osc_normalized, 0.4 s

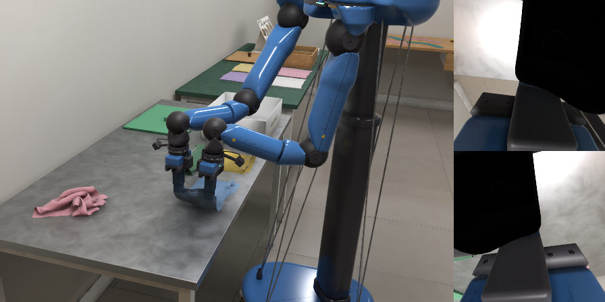R 545 91 875, -1 6 -100, 57 82 4, 3. L 455 154 874, 5 2 -100, -57 -82 -4, 3. Base. Camera 753 1527 1612, -23 -90 -38, -97 23 4

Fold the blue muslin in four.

[-0.061, -0.139, 0.140, 0.147, 0.013, 0.006, 0.95, -0.068, -0.137, 0.144, 0.036, -0.141, 0.025, 1.00, 0.000, 0.000, 0.000]
